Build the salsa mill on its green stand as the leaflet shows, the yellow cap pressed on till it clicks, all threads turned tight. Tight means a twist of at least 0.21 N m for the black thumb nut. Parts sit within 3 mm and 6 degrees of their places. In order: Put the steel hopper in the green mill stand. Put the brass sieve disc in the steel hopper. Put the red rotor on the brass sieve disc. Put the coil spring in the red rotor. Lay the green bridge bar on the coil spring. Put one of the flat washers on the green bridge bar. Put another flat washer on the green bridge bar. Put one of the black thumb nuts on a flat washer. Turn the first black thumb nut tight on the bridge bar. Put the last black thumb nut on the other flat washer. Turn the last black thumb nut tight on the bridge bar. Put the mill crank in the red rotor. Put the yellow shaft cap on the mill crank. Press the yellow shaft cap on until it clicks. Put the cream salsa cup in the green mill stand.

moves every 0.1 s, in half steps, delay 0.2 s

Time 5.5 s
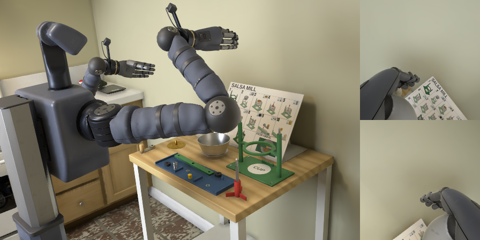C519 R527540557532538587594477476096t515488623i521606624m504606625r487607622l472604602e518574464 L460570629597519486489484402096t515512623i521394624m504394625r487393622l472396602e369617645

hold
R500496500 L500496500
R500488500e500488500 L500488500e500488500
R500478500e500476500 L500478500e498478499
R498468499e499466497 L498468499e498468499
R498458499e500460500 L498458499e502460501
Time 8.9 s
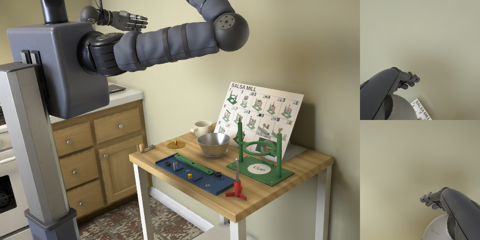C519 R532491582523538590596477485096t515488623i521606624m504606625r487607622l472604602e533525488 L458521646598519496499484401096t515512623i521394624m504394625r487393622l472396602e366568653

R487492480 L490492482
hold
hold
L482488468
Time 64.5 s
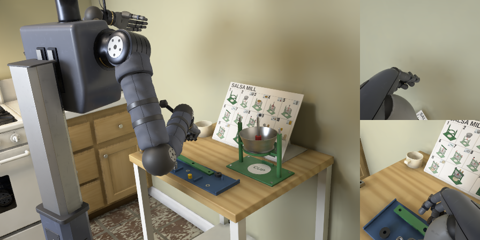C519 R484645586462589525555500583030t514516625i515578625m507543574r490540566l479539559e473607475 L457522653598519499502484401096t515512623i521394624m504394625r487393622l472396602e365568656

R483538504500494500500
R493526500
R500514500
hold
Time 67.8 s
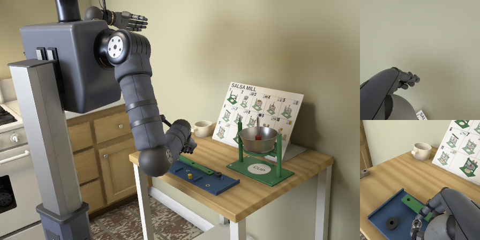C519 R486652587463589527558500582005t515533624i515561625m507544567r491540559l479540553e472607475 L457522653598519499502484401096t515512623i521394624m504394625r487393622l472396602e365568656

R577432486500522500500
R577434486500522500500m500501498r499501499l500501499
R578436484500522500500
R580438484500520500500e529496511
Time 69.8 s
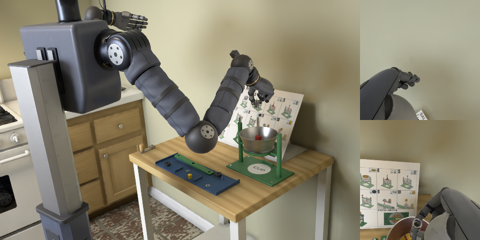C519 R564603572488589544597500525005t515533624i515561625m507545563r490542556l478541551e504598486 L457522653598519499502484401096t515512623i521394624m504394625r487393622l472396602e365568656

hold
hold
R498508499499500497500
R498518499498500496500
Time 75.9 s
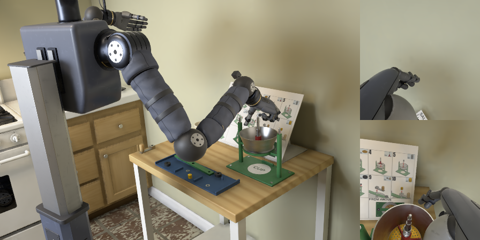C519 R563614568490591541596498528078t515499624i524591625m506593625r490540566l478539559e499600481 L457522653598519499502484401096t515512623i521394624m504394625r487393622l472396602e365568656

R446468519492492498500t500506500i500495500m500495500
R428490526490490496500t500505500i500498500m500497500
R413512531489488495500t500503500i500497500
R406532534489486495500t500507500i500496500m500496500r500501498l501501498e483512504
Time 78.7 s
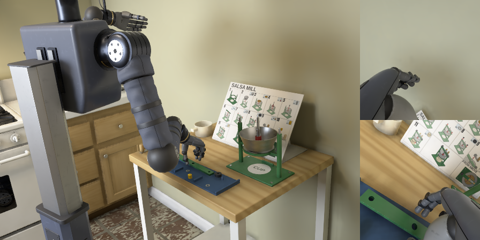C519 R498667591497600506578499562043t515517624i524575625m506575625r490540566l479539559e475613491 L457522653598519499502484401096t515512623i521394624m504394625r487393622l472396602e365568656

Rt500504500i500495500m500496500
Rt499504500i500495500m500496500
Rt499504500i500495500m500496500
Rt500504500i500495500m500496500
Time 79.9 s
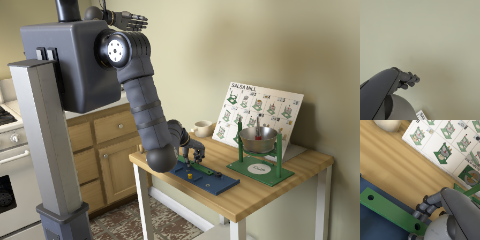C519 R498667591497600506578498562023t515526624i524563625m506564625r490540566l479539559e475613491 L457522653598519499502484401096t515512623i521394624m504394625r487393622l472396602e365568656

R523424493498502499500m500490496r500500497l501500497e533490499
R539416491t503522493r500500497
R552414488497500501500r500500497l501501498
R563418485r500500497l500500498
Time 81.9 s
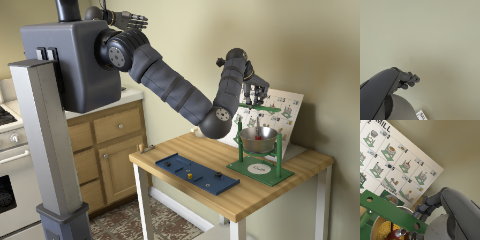C519 R563605573499600500579500561021t515528624i524563626m507564625r490542556l478541551e516588489 L457522653598519499502484401096t515512623i521394624m504394625r487393622l472396602e365568656

R500518500
hold
R498502499
hold
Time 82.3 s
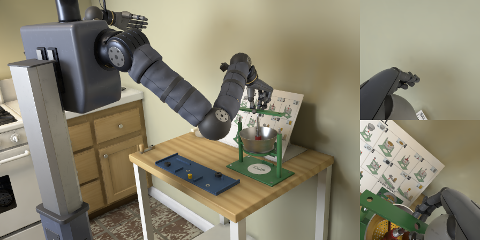C519 R564609573500600500579500561021t515528624i524563626m507564625r490542556l478541551e515589489 L457522653598519499502484401096t515512623i521394624m504394625r487393622l472396602e365568656

Rt504522493i497486495r500501500
R500502500504502500500
R502514501511504502500
R502524501514506504500
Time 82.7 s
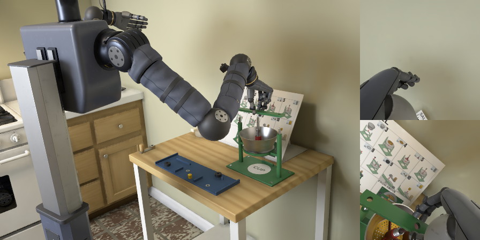C519 R564610573500600502580499560021t516527624i523563626m507563625r490543556l478541551e514590488 L457522653598519499502484401096t515512623i521394624m504394625r487393622l472396602e365568656

R500530500
R501530498t502522493m499492497
R500530500
R500524500
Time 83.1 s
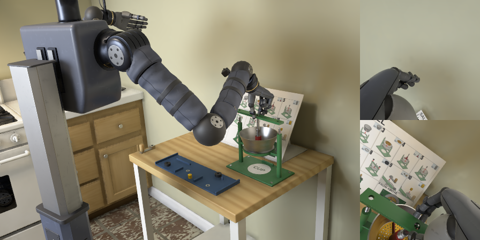C519 R564616573498600507581497558021t516527624i523563626m506563625r490543556l478541551e511593487 L457522653598519499502484401096t515512623i521394624m504394625r487393622l472396602e365568656

R501518498
R501516498
R501524498
R501532498
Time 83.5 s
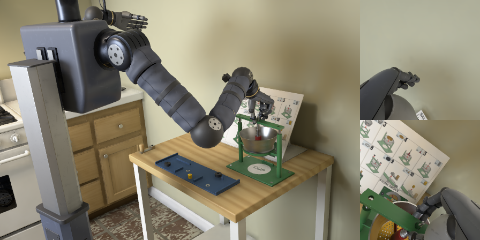C519 R564619573499600508581496558021t515527624i523562625m506563625r490543556l478541551e509594486 L456522653598519499502484401096t515512623i521394624m504394625r487393622l472396602e365568656

R501538498
R501532498l500501500
Rt500510497i499488496m500497499
R498502499t498508498m500497499
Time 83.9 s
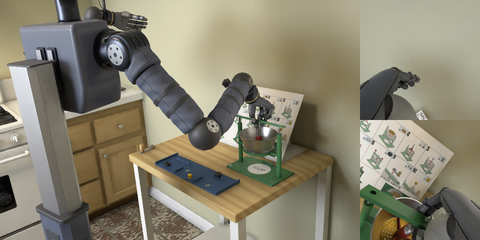C519 R564625573498600507581497558003t517539621i522556624m506556622r490543556l478541551e508595486 L457522653598519499502484401096t515512623i521394624m504394625r487393622l472396602e364568656

hold
Rt499510497m500495498
R502498501
R500486500
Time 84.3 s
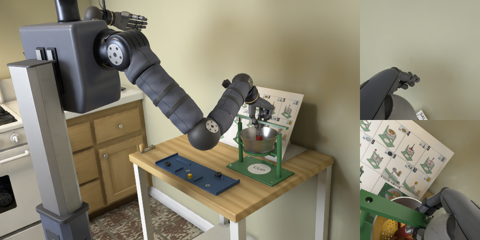C519 R564625573498600507581497558002t517538622i523554623m506556622r490543556l478542551e508595486 L457522653598519499502484401096t515512623i521394624m504394625r487393622l472396602e365568656

R500472500
R500462500t499512496m500494497
R500462500
R500464500
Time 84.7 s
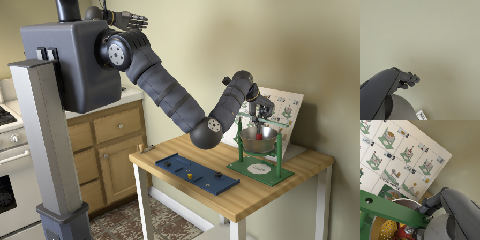C519 R564619573498600507581497558003t516538622i523554623m506557623r490543556l478542551e509594486 L457522653598519499502484401096t515512623i521394624m504394625r487393622l472396602e365568656

R500470500
R500478500i498492498m500492497
R500488500
R498494499
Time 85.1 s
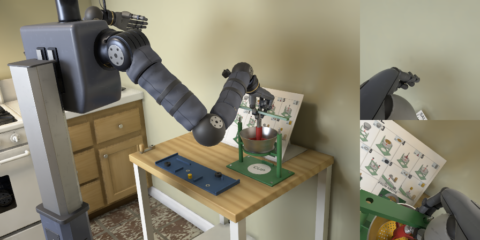C519 R564614573498600507581497558003t515538622i523554624m506557623r490543556l478542551e511592487 L457522653598519499502484401096t515512623i521394624m504394625r487393622l472396602e365568656

hold
hold
hold
R497502501505510489500t499512496m499492495
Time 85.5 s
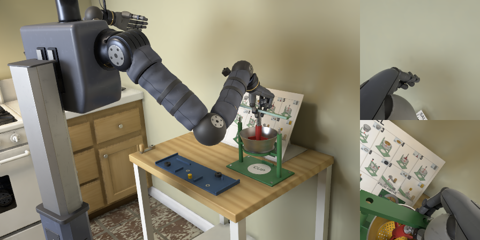C519 R564614573498600507581497558003t515537623i523554624m506556624r490543556l478542551e511592487 L457522653598519499502484401096t515512623i521394624m504394625r487393622l472396602e365568656

R496506502508518479500
R493508503510522476500
R493506500510522473500
R493510500509520475500
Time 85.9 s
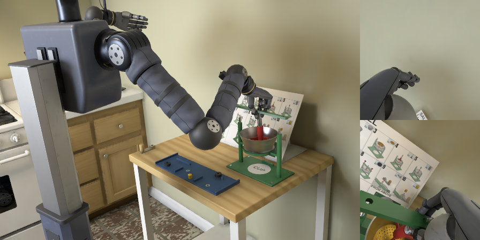C519 R564615574514598512587482547003t515537623i523553624m506556623r490543556l478542551e506597486 L457522653598519499502484401096t515512623i521394624m504394625r487393622l472396602e365568656

R496516502505518480500e465526504
R499526502503510488500
R500534500
R503536499
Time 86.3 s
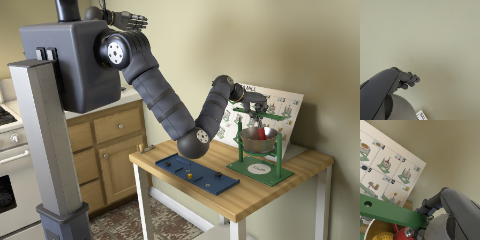C519 R564618574527595514588469537003t514536623i523554624m506555623r490543556l478542551e498602486 L457522653598519499502484401096t515512623i521394624m504394625r487393622l472396602e365568656

R503542499
R506548499t504516494i499493497m500496499
R507554500
R509562501
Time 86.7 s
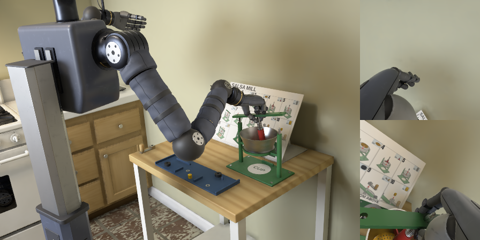C519 R563619574530594515587467537002t514540621i524556625m506558622r490543556l478542551e497603486 L455521652598518499502484401096t515512623i521394624m504394625r487393622l472396602e364568656

R507570500
R504576500t502511497
R506582501
R505582503
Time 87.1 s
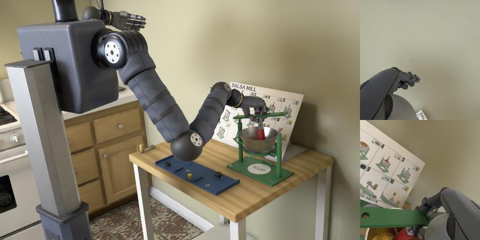C519 R564620573532594516586465536003t515543620i525559625m506562622r490543556l478542551e496603486 L455521652598518499502484401096t515512623i521394624m504394625r487393622l472396602e364568656

hold
R507582504
hold
R505578503
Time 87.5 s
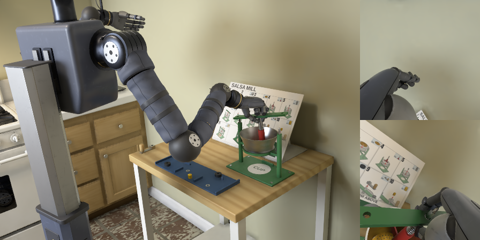C519 R564621573533593516586464536003t514544620i525560626m506563622r490543556l478542551e495604486 L454521652598518499502484401096t515512623i521394624m504394625r487393622l472396602e364568656

R506566506
R506550506
R505536503
R506524501
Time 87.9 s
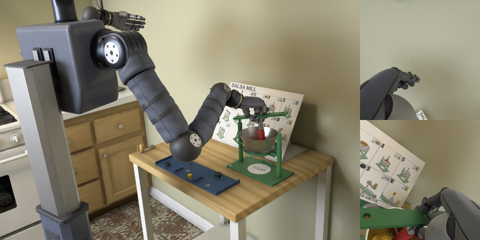C519 R564620574531594515587466536003t514543620i525559625m506562622r490543556l478542551e496604487 L455521652598518499502484401096t515512623i521394624m504394625r487393622l472396602e364568656

R504518500
R503514502500500504500
R502514501
hold
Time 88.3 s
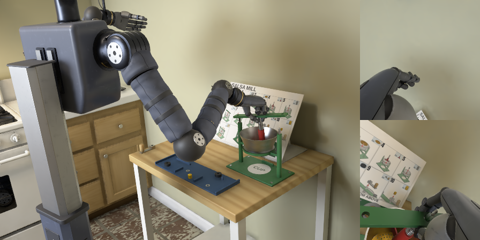C519 R564620574529595514587468536002t515541621i524556625m506559623r490543556l478542551e497603487 L457521653598519499502484401096t515512623i521394624m504394625r487393622l472396602e365568656

hold
R499508502505510515500e502502508
R497502501510520525500
R494500501513522525500t502514494i498492497
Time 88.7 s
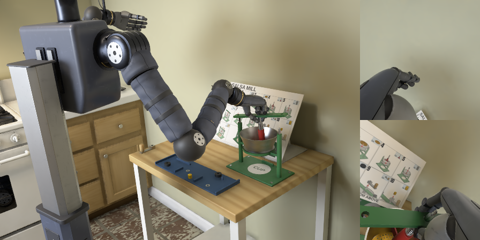C519 R564619574524596515591473531003t515540622i524556625m506559623r490543556l478542551e497603488 L457521653598519499502484401096t515512623i521394624m504394625r487393622l472396602e365568656

R494502501511518521500
R494514501506510513500
R497530501
R498542499501500503500
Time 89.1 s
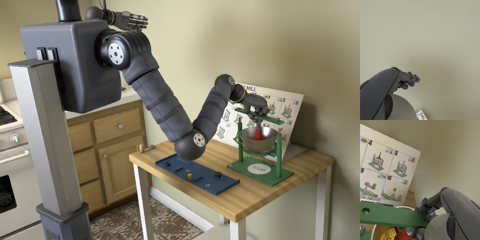C519 R563619574515597520596481519002t516540622i524555624m506558622r490543556l478542551e496605493 L457521653598519499502484401096t515512623i521394624m504394625r487393622l472396602e365568656

R498552499t501513495i498492497
R500560500
R503566499
R503576499
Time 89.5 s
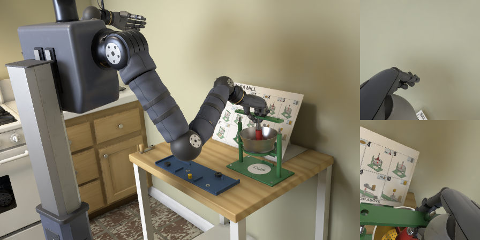C519 R563620574518596521596478519002t516541621i524556624m506559621r490543556l478542551e495606492 L455521652598518499502484401096t515512623i521394624m504394625r487393622l472396602e364568656

R501586498
R501594498
R503600499
R518510504499500502500
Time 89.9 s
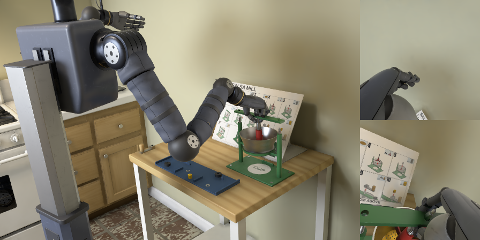C519 R563620574519596523595476519002t517542620i524557625m506561620r490543556l478542551e494606492 L454521652598518499502484401096t515512623i521394624m504394625r487393622l472396602e364568656

R518510504
hold
hold
hold
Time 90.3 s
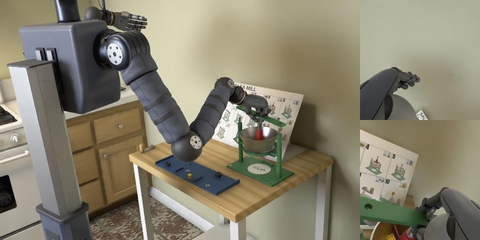C519 R565620575519596522595477519003t517539622i524556625m506558623r490543556l478542551e495606493 L458522653598519499502484401096t515512623i521394624m504394625r487393622l472396602e365568656

R498514499
hold
R503510499499498502500 L511504502
R497506498497498498500
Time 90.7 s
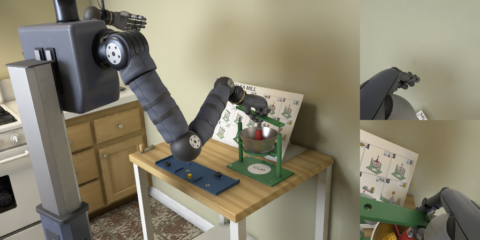C519 R564620575519596522595476519003t517539622i524555624m506558622r490543556l478542551e494606492 L456521653598519499502484401096t515512623i521394624m504394625r487393622l472396602e365568656

R491506495496496495500
R489506495496496495500
hold
R498508499498498499500
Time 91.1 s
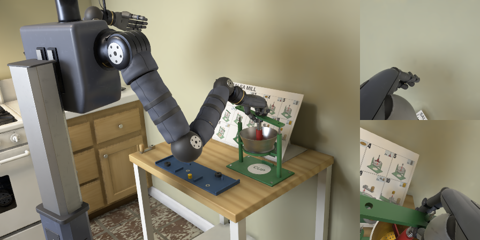C519 R563619574521596520594474521002t517539622i524555624m506557623r490543556l478542551e494606491 L457522653598519499502484401096t515512623i521394624m504394625r487393622l472396602e364568656

hold
hold
R500502500
R501500498
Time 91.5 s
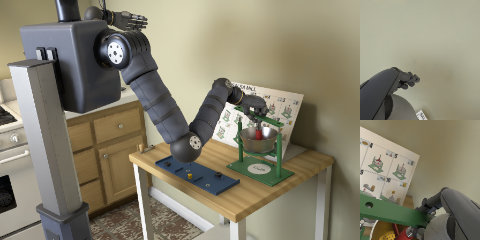C519 R563619574522595520594474522002t517539622i524555624m506557623r490543556l478542551e494606490 L457522653598519499502484401096t515512623i521394624m504394625r487393622l472396602e364568656

R504496500
R504494500
hold
hold
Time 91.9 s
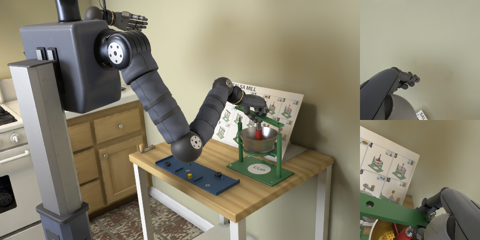C519 R564619574521596520594475522002t517539622i524555624m506557623r490543556l478542551e494606491 L457522653598519499502484401096t515512623i521394624m504394625r487393622l472396602e364568656

hold
R503496502489496507500t500514495i498494498m500494498
R506494501480492513500
R506496501486494510500
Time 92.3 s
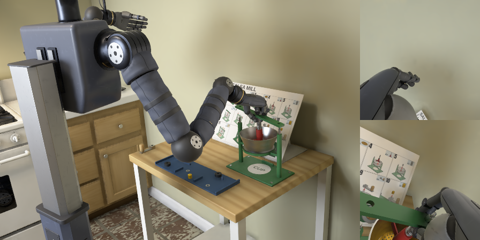C519 R564618574518597515594479526002t517539622i523555624m506557623r490543556l478542551e496605492 L457522653598519499502484401096t515512623i521394624m504394625r487393622l472396602e364568656

hold
R498498499
hold
hold
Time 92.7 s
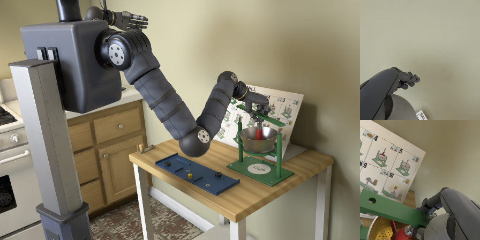C519 R564619574514598511595483528002t517539622i523555624m506557624r490543556l478542551e500603493 L457522653598519499502484401096t515512623i521394624m504394625r487393622l472396602e364568656

Rt499514495m500493497
hold
hold
hold
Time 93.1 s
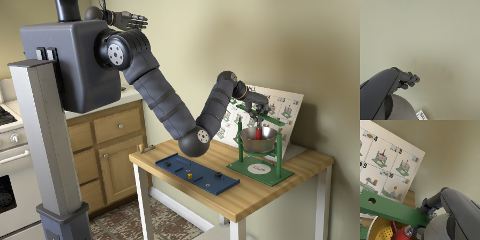C519 R564618574514598511595483528002t517539622i523555624m506557624r490543556l478542551e500603493 L457522653598519499502484401096t515512623i521394624m504394625r487393622l472396602e364568656

R499500497
hold
hold
hold
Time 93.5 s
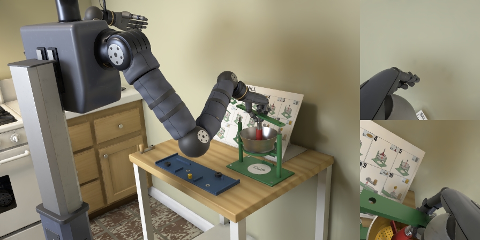C519 R564619573514598511595483528003t517539623i523555624m506557624r490543556l478542551e500603493 L457522653598519499502484401096t515512623i521394624m504394625r487393622l472396602e364568656

R498498496
R497498493
R497498493
hold
R500502500t498514494i500494498m499492496
